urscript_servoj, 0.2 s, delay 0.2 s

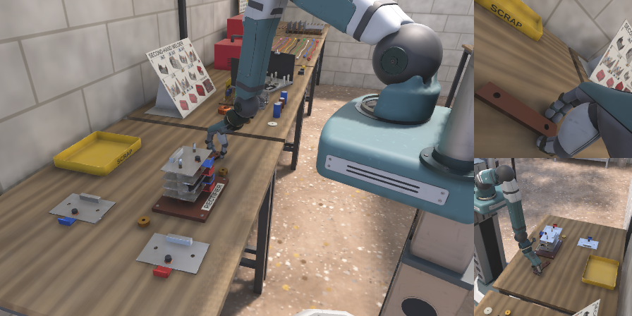R joints 13 60 110 -29 0, 577 -102 15, 2 0 -100, 97 -22 2, 33, tips 14 25 124, 23 72 126, 7 74 125. Torso joints 764. Base. Camera -27 687 552, 48 -73 -49, -83 -56 2
servoj([0.2240, 1.0496, 1.9243, -0.5013, 0.0020])
rq_move(168)
set_thumb([0.014, 0.025, 0.124])
set_index([0.023, 0.072, 0.126])
set_middle([0.007, 0.074, 0.125])
set_torso([0.764])
set_base([0.000, 0.000, 0.0000])

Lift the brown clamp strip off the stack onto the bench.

servoj([0.2229, 1.0165, 1.9487, -0.4914, 0.0022])
rq_move(145)
set_thumb([0.016, 0.016, 0.125])
set_index([0.023, 0.073, 0.126])
set_middle([0.006, 0.072, 0.125])
set_base([0.000, 0.000, -0.0001])
